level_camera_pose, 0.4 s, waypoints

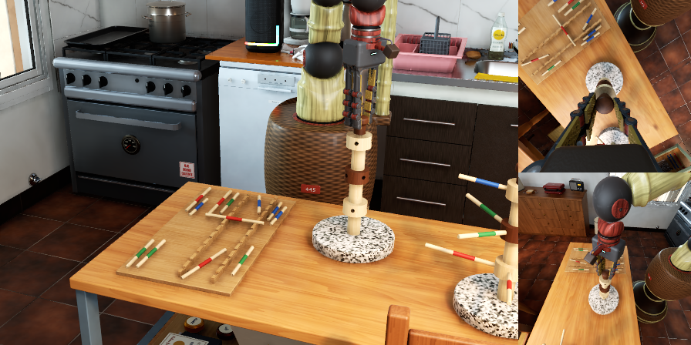R 233 464 1467, 0 100 0, 79 0 62, 35. Base. Camera 795, 0 38 92, 100 0 0
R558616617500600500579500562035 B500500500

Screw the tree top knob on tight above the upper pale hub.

R558617617500600500593500536026
